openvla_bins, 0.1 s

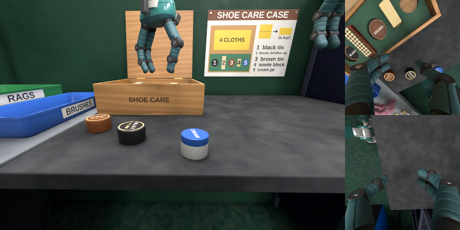R 293 -128 225, 1 95 30, 1 -30 95, 63, tips 0 -41 145, 12 40 147, -12 40 147. L -34 -120 344, 0 95 30, 78 19 -60, 56, tips 0 37 146, 12 -36 147, -12 -36 147. Base. Head 0 17. Camera 124, 0 -96 -29

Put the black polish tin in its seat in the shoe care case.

128 128 128 128 128 128 129 128 128 128 128 128 128 128 128 128 125 131 122 129 142 132 122 128 129 128 128 128 128 128 127 128 128 128 128 128 128
